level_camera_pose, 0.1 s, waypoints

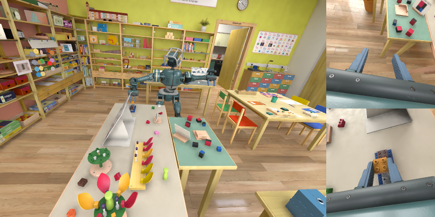R -277 599 1356, 7 70 -71, -100 2 -8, 30. L 596 392 1538, -5 67 -74, -100 1 8, 56. Base. Camera 695, 4 44 90, 100 -9 0
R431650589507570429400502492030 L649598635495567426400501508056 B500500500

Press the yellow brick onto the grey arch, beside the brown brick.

R430657587507570429400502492000 B501500500
